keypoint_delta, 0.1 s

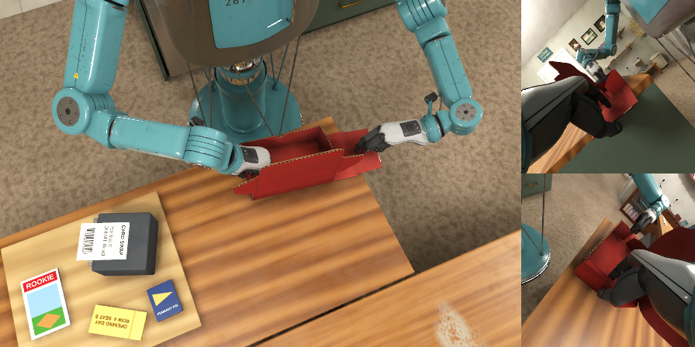R -32 899 353, -13 99 -4, 96 13 24, 0, tips 16 35 124, 17 54 123, 7 45 62. L 250 923 424, -53 84 -12, 82 55 18, 22, tips 15 -21 124, 15 -72 125, 6 -44 74. Base. Camera 930, -1 93 37, 100 1 0

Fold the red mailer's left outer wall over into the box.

R500507500499500500499500500t501514496i501494498m500500501 L484487496510503502515512503t500500500i499500500m500500500 B500500500
